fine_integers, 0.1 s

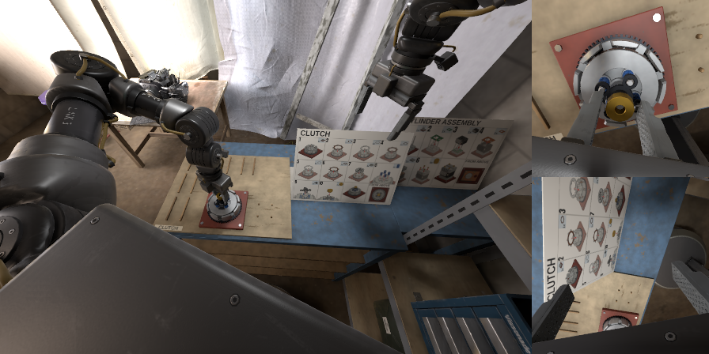R 591 -66 402, 0 0 -100, -71 -70 0, 110. L 368 322 122, 0 -1 -100, -15 -99 1, 39. Base. Head 24 52. Camera 119 31 671, 56 25 -79, 41 -91 0
59055,-6639,40212,-28993,12077,11,11000,36818,32238,12192,31273,-2361,13,3896,0,0,0,4183,9072

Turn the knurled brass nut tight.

59059,-6627,40211,-28995,12077,11,11000,36831,32253,12173,30769,6083,32,3896,1,0,2,4180,9072
